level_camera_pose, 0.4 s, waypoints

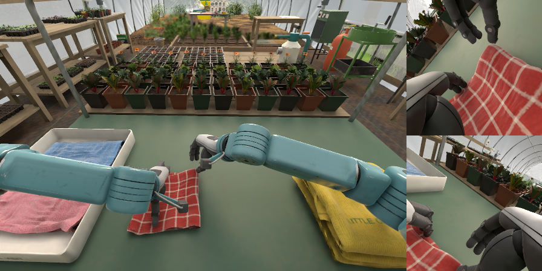R -20 402 349, -34 94 2, -34 -14 93, 29, tips 15 25 124, 21 69 126, 4 69 125. L -119 450 268, -8 100 -1, 0 -1 -100, 96, tips 15 33 109, 21 -125 111, 4 -126 112. Base. Head 0 40. Camera 450, 0 64 77, 100 0 0
R495601337466594502466486593029t500500500i500500500m500500500 L470613317492600499500499400096t500500500i500500500m500500500 B500500500 E500500

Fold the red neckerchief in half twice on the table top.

L470607317494600499498499400096t501499500i500499499m500499500
